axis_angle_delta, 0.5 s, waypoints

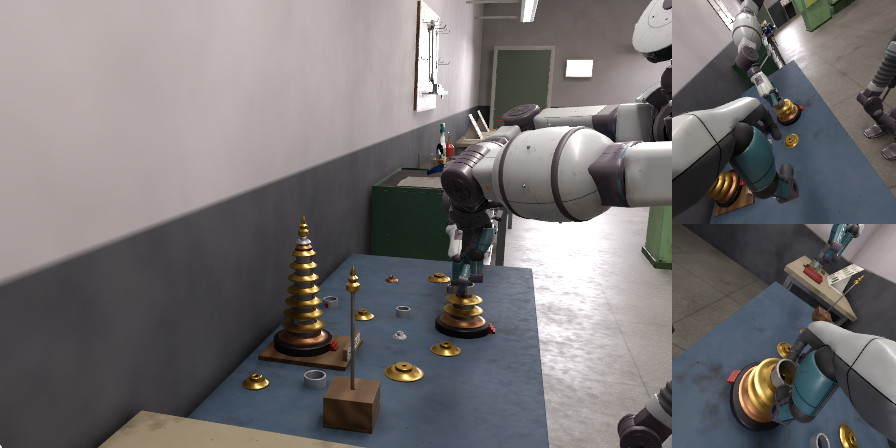R 548 -29 101, 0 3 -100, 1 100 3, 27, tips 24 26 133, 25 90 135, 9 56 78. L 506 310 243, 0 -3 -100, -11 99 -3, 30, tips 24 -23 134, 24 -93 136, 9 -55 93. Base. Camera 452 1531 603, 26 -94 -21, -96 -27 1

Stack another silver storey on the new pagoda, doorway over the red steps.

right position: 0.0 0.0 -1.3; rotation: 0.86 -0.27 0.43 0.1; gripper: 1.1; thumb: 0.0 0.6 -0.2; index: 0.0 -0.6 -0.2; middle: 0.0 0.0 0.0
left position: 0.0 0.0 0.0; gripper: 3.0; thumb: -0.1 0.0 0.0; index: 0.0 -0.1 0.0; middle: 0.0 0.0 0.0
base: 0.0 0.0 0.0
